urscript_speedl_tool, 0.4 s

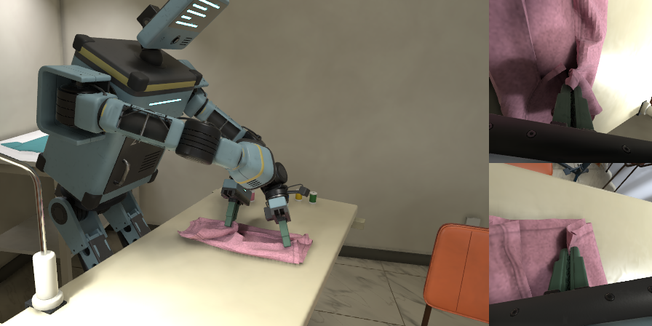R 149 516 1030, 21 75 -63, -23 -59 -78, 2. L -18 497 1103, -18 81 -56, -44 -57 -69, 3. Base. Camera 1303, 1 27 96, 100 -5 0

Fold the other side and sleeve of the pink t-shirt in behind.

speedl(in_tool([0.002, -0.001, 0.004, -0.01, 0.00, -0.01]), a=5) # right
rq_move(255) # right
speedl(in_tool([-0.010, 0.002, 0.002, 0.00, -0.01, -0.01]), a=5) # left
rq_move(255) # left
set_base([0.000, 0.000, 0.000])
